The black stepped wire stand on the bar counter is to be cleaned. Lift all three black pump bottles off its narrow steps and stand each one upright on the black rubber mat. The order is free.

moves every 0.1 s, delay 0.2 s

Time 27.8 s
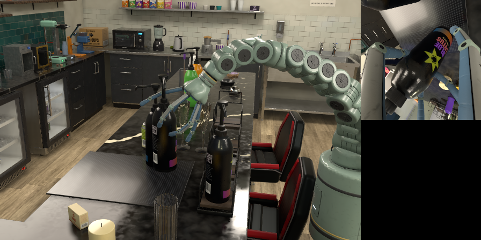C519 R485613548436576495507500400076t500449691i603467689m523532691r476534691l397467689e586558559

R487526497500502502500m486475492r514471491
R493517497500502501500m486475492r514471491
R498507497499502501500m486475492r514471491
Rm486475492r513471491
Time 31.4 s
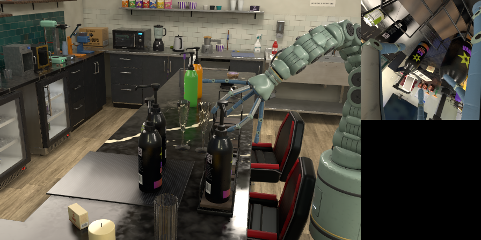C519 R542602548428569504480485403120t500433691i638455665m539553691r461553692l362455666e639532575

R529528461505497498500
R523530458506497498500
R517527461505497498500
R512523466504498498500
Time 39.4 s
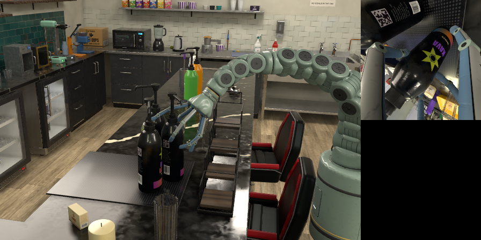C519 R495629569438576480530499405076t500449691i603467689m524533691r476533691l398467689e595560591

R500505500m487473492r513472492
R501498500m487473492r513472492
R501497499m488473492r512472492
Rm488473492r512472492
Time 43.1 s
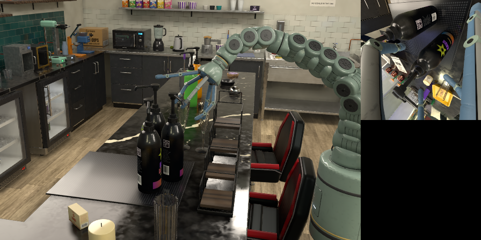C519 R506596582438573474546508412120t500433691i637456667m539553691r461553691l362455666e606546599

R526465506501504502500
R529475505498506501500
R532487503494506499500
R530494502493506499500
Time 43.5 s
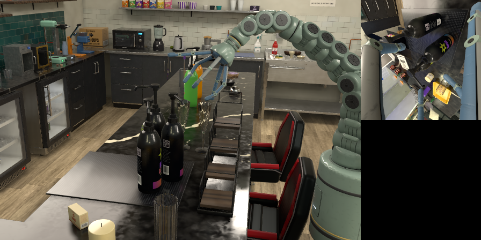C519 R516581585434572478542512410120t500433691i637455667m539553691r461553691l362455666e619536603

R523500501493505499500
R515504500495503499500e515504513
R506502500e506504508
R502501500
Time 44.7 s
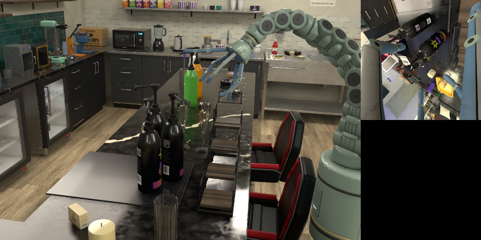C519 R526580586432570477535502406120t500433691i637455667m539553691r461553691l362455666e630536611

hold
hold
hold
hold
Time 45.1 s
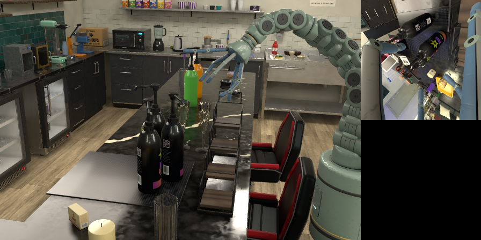C519 R526580586432570477535502406120t500433691i637455667m539553691r461553691l362455666e630536611

done
